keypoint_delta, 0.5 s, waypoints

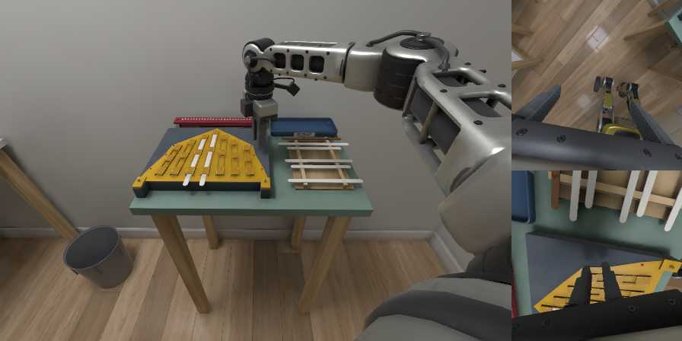R 8 339 526, -1 100 0, 39 0 -92, 18. L -382 95 25, 0 100 0, 85 0 52, 110. Base. Head -31 41. Camera 416, 0 66 75, 100 0 0

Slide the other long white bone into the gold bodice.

R556511544514500506488500500 L500500500 B500500500 E500500
